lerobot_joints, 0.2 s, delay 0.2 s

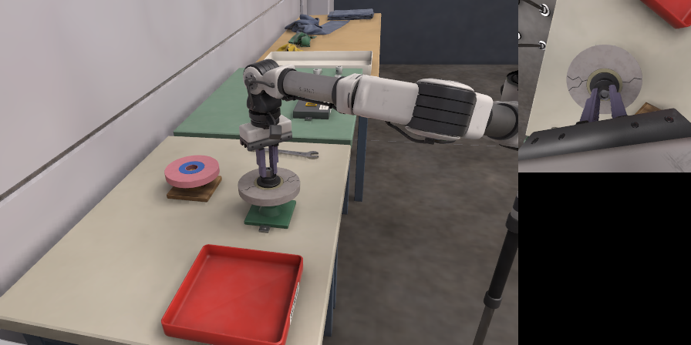R joints -45 112 94 85 68 88 -162, 803 14 989, 1 0 -100, 84 55 1, 18. Torso joints 599. Base. Camera 699 854 1467, 13 -86 -50, -99 -11 -7
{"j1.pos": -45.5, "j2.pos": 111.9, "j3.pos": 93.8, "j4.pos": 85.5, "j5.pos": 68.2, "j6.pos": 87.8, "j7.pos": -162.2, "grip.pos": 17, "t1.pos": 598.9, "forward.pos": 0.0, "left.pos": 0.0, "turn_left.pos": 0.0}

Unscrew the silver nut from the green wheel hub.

{"j1.pos": -45.7, "j2.pos": 111.7, "j3.pos": 93.6, "j4.pos": 85.7, "j5.pos": 68.4, "j6.pos": 87.7, "j7.pos": -161.2, "grip.pos": 27, "t1.pos": 598.9, "forward.pos": -0.1, "left.pos": 0.1, "turn_left.pos": 0.0}
